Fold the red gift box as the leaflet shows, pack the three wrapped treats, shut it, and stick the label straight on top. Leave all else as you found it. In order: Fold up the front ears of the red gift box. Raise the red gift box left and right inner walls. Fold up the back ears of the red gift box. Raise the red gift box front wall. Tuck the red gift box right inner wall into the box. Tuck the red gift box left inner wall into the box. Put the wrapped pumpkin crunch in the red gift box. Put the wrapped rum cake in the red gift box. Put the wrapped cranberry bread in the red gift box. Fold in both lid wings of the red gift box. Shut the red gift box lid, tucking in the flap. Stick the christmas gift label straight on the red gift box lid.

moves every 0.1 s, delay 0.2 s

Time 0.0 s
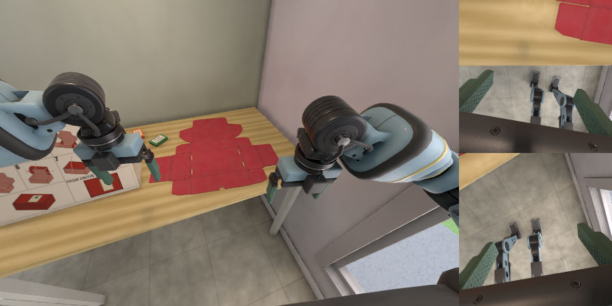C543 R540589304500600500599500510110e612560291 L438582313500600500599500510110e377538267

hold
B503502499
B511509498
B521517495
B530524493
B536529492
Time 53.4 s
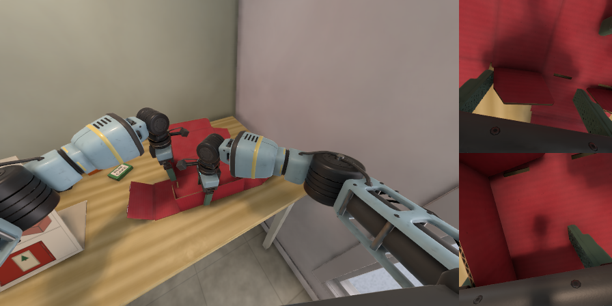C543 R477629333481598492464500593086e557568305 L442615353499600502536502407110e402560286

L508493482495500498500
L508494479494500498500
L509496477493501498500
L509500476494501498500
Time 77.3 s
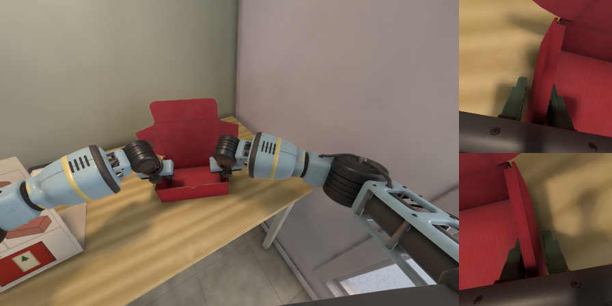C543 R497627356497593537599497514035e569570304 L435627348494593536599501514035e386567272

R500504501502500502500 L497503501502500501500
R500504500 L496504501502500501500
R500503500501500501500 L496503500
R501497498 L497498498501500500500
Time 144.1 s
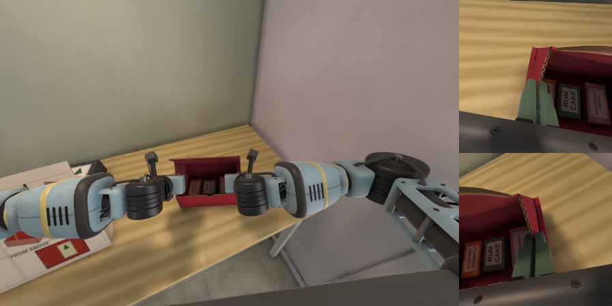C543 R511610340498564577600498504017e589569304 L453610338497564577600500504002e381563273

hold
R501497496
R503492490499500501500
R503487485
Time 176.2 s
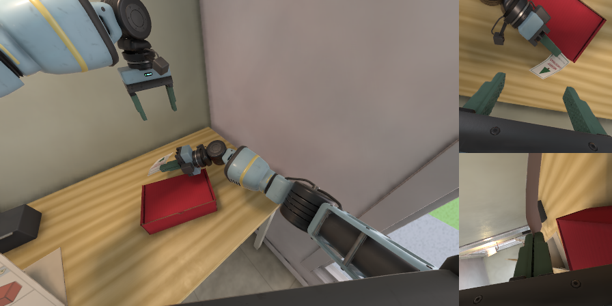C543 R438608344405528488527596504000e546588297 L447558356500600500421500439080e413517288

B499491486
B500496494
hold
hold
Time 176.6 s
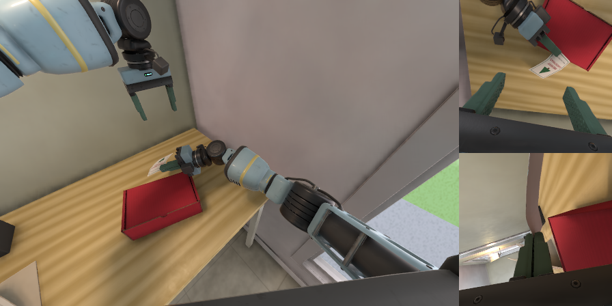C543 R438608344405528488527596504000e546588297 L447558356500600500421500439080e412517288

hold
hold
hold
R500500500
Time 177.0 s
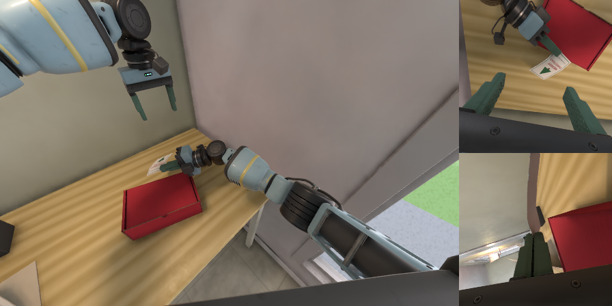C543 R438609344405528488528596504000e547588297 L447558356500600500421500439080e413517288

hold
hold
hold
R509499489498496501500 L497513493500502500500
R517498479496492502500 L495527486500504500500
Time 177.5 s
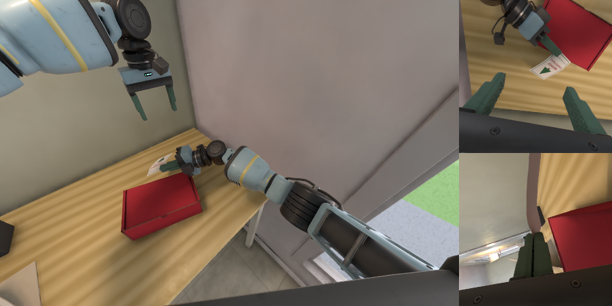C543 R438609344405528488528596504000e547588297 L447558356500600500421500439080e413517288

R521498475494490502500 L493533483500505500500
R521497474494489502500 L494532483500505500500
R521498474495489502500 L493533483500505500500e477511492
R521498474495490502500 L493533484500505500500e480509492
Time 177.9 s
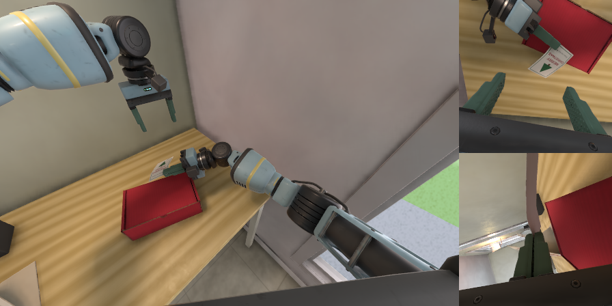C543 R445608335406524476525597500000e555592296 L445569351500600500418500443080e402522286

R521497475495490502500 L493531484500505500500
R520499476495490502500 L494532483499505500500
R513498486496493502500 L494532483499505500500
L493533483500505500500
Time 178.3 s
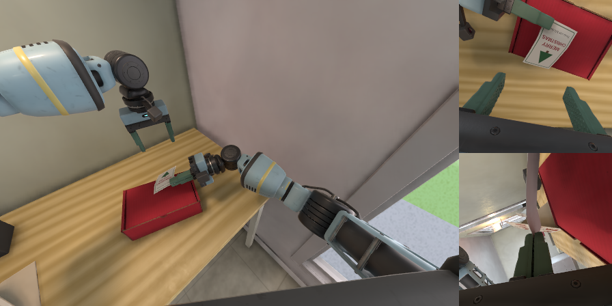C543 R454607324410519461523597496000e562596294 L442583344500600500413500450080e394526282

R500500500 L493532484500505500500e487510493
L494530485500505500500
L497518490
L499507496
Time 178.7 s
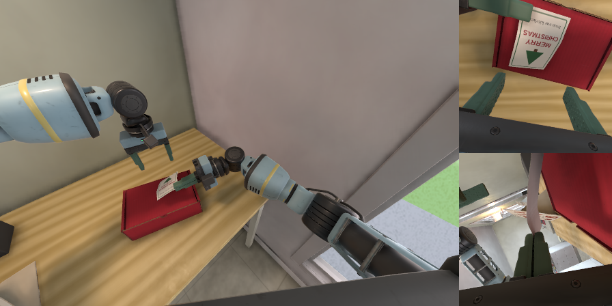C543 R456607322412517456521598495000e562596294 L439597337500600500410500457080e388532280

hold
hold
R496503498 L500501501500500500492
R492507497500499500500 L500503501
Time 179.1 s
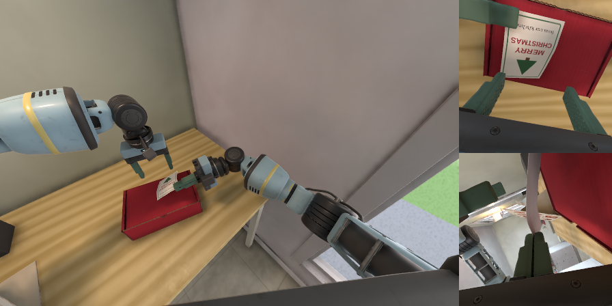C543 R456607322412517456521598494000e562596294 L439600335500600500409500458080e387533279

R491511497 L500507501
R492513499500499500500 L499511501500500500492
R496516500 L500514500
R498517500e496502499 L500515500500500500492
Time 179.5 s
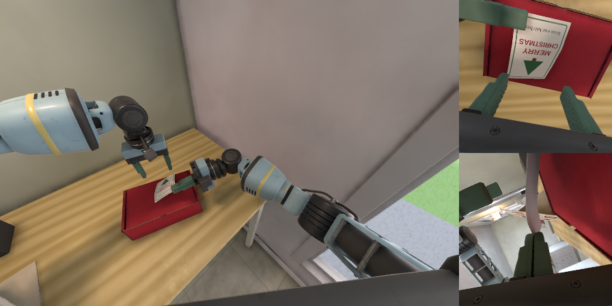C543 R453610321412517455522598495000e558597293 L439602336500600500409500458066e387534280

R500517500 L500516500
R501514500 L500515500500500500492
R500510500 L500512500
R500507500 L500509500500500500492
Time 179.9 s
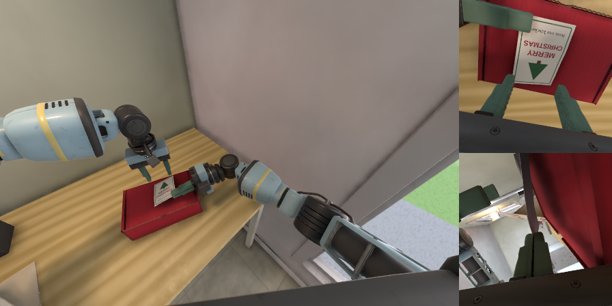C543 R453617321412517455521598495000e556598292 L439609335500600500409500458050e388537280

L500505500
R500501500 L500501500500500500492
hold
L500500500
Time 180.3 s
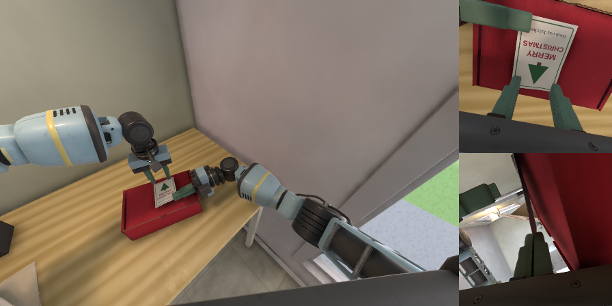C543 R453619320412517455521598495000e556598292 L439612335500600500409500458034e388539280

L500501500
R500501499 L500507499
L500514499e502504502
R501502499 L500519499500499500497e502506502
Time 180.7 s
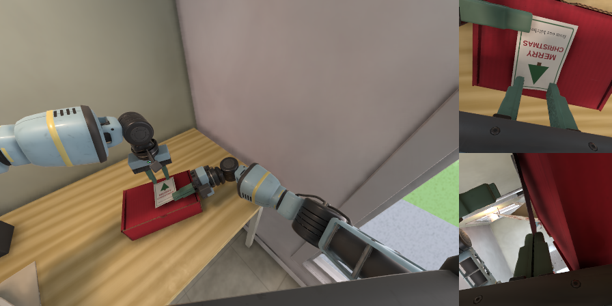C543 R453619320412517455521598495000e556598292 L439613335500600500409500458032e388539280

L500519500e502507502
L500518500
L500515500
L500511500
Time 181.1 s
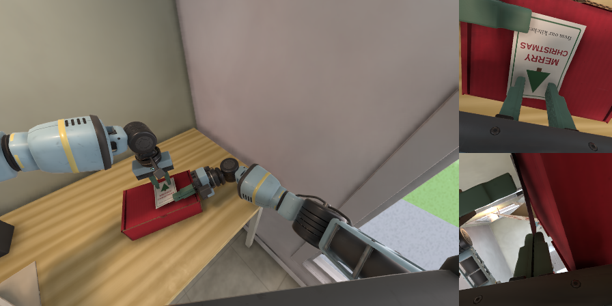C543 R453620320412517455521598495000e556599292 L439621335500600500410500457029e389542281

L500508500
L500506500
hold
hold
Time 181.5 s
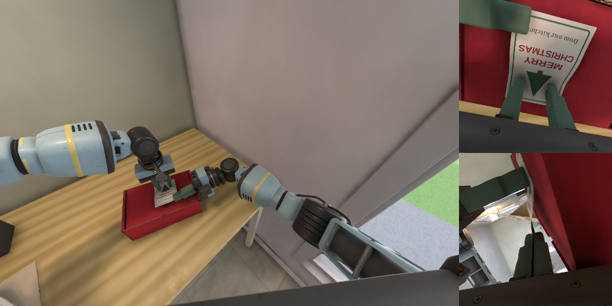C543 R453620321412517455522598495000e556599292 L439623336500600501410500457029e389544282

R500499500500500500514
hold
R500500501
hold
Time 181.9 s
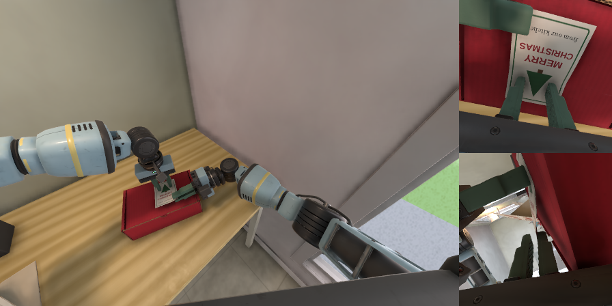C543 R453620320412517455522598495014e556599292 L439623336499600501410500457029e389544282

R500500501
R501500502
R504499503
R508498505
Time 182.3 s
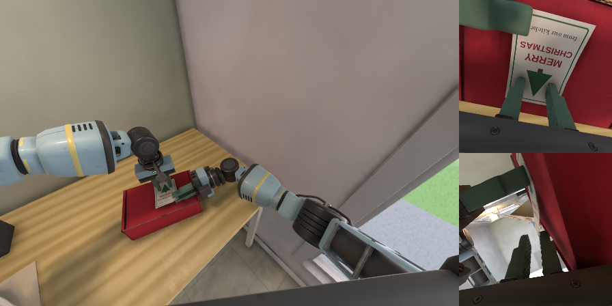C543 R453620320412517455522598495014e556599292 L439623336499600501410500457029e389544282

R512497507
R516497509
R518494510 L500503500
R516488509 L500497500
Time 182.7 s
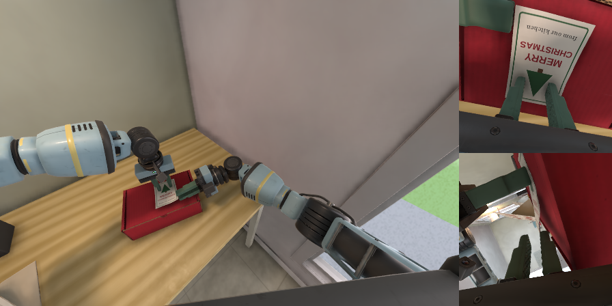C543 R458619323412517455522598495014e559598293 L439623336499600501410500457029e389544282

R513482507 L502493496
R509476504 L505491490
R506479502 L507496485
L507503484
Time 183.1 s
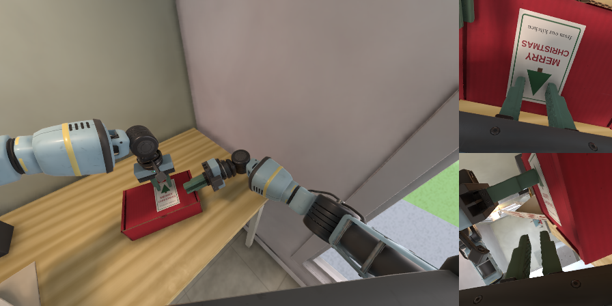C543 R464611326412517455522597495014e565596294 L440621333500600500410500457029e388542281

L505509488
R500501500 L502511494
L501509498
hold
